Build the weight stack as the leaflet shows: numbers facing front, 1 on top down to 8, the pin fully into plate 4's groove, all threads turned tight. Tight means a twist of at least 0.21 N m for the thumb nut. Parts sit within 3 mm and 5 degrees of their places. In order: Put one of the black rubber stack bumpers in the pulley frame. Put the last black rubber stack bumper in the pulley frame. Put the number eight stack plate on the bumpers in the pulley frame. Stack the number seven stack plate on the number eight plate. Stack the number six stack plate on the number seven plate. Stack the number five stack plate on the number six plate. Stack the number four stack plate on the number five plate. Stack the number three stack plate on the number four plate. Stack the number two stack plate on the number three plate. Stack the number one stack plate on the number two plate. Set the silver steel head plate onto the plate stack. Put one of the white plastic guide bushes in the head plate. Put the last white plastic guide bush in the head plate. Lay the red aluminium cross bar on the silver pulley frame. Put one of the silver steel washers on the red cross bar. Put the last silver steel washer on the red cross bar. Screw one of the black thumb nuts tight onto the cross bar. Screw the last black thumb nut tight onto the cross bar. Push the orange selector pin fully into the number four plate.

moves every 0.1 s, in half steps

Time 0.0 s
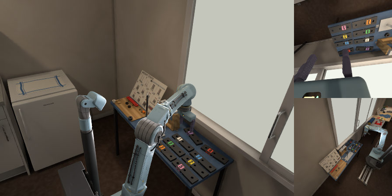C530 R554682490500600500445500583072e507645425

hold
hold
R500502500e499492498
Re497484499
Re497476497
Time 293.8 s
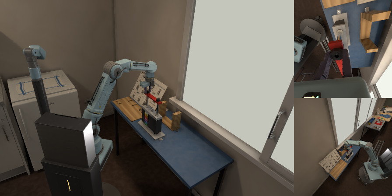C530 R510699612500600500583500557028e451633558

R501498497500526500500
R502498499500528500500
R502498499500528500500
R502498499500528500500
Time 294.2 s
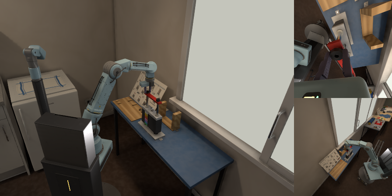C530 R510699612500600500590500544029e450633559

R501498497500528500500
R501498497500528500500
R501498497498528501500
R501500497498528501500
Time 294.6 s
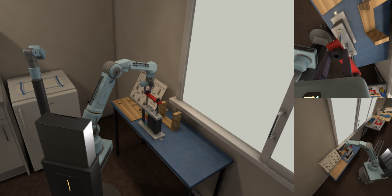C530 R511699611500600500596500528030e450633559

R501500497500526500500
R500500496500526500500
R501500497500524500500
R499500498500524500500
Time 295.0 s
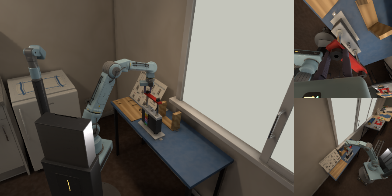C530 R511699611500600500599500512031e449633560

R499500498500524500500
R499500498500524500500
R500500496500524500500
R500500496500524500500
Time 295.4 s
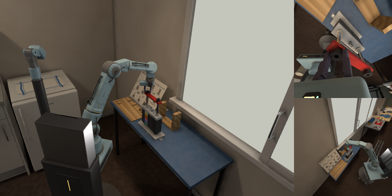C530 R511699610500600500600500498030e448633560

R498500496500524500500
R499500498500522500500
R499498498500522500500
R501498497500522500500
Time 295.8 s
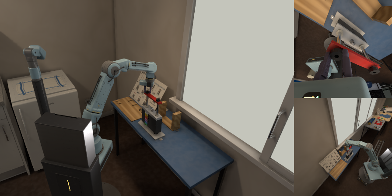C530 R511699609500600500598500479029e447633561

R501498497500520500500e500498496
R501500497500520500500
R500500496500524500500
R501500497500526500500
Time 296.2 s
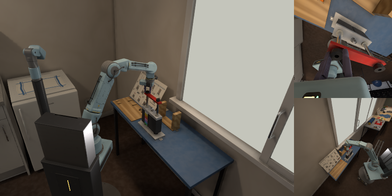C530 R511699609500600500594500467029e447633561

R501500497500528500500
R499498498500528500500
R499498498500528500500
R499498498500526500500
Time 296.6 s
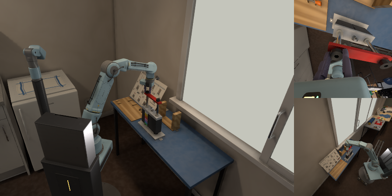C530 R511699608500600500588500452030e446632561

R498498496500524500500
R499500498500518500500
hold
hold
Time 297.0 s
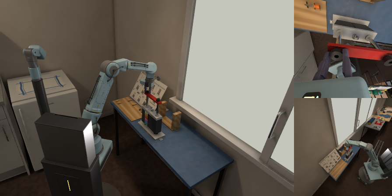C530 R510699608500600500582500443030e446632562

R504500498500504500510
R505500496500504500509
R505500496
hold
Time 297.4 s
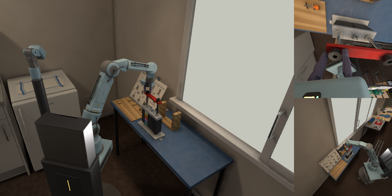C530 R511699607500600500581500442040e446632561

hold
hold
hold
R500476504500496500500
R500460511500486500488
